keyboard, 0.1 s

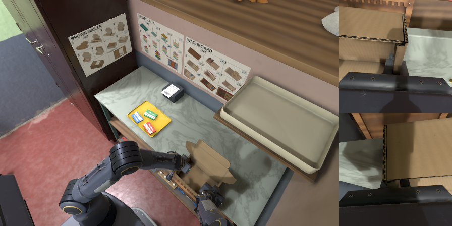R 246 1022 271, 44 76 47, -72 -1 69, 16. L 90 1023 411, 31 89 33, -72 0 69, 9. Base. Camera 1845, 0 80 60, 100 0 0

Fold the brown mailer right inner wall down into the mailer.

R> z8 L> x9
